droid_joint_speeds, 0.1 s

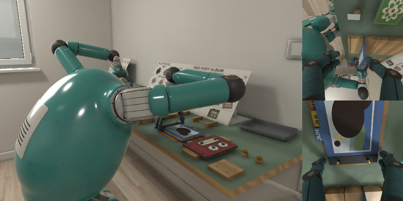R joints 119 55 -68 126 -79 92 99, 377 -60 24, -2 1 -100, -100 2 2, 126, tips 0 -75 145, 12 73 147, -12 74 147. L joints 83 140 -49 130 -15 70 6, 307 269 148, -3 -64 -77, 100 -4 0, 62, tips 0 40 146, 12 -39 147, -12 -39 147. Torso joints 320. Base. Camera -255 -822 378, 55 80 -24, 83 -56 0

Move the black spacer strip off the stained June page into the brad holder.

[0.00, -0.01, 0.00, 0.00, -0.01, 0.00, 0.00, 0.05, 0.000, 0.000, 0.000, 0.000, 0.000, 0.000, 0.000, 0.000, 0.000, 0.00, 0.00, 0.00, 0.00, 0.00, 0.00, 0.00, 0.51, 0.000, 0.000, 0.000, 0.000, 0.000, 0.000, 0.000, 0.000, 0.000, 0.000, 0.000, 0.000, 0.00]
